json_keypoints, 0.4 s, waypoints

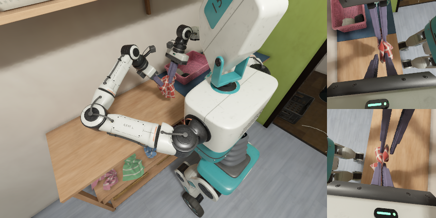R 409 -21 240, 3 44 -90, 100 -7 0, 4. L 423 39 252, -3 -47 -88, -100 7 0, 22. Base. Camera -118 419 773, 54 -38 -75, -66 -75 -9
{"right": {"points": [405.2, -73.6, 348.3, 396.5, -20.3, 240.4, 420.7, -21.9, 240.4]}, "left": {"points": [426.9, 95.5, 357.8, 402.3, 40.5, 251.9, 443.9, 37.8, 251.9]}, "base": [0.0, 0.0, 0.000]}

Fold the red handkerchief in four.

{"right": {"points": [405.2, -73.6, 348.4, 398.7, -20.5, 240.6, 418.6, -21.8, 240.5]}, "left": {"points": [426.4, 91.2, 346.7, 402.0, 36.2, 240.8, 443.7, 33.4, 240.9]}}
